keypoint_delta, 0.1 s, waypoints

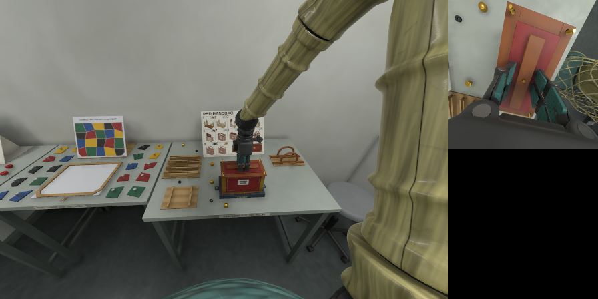R 88 478 528, 1 100 1, 6 1 -100, 39. Base. Camera 648, 0 59 80, 100 0 0

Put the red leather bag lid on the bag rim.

R500489500499500505498501496 B500500500
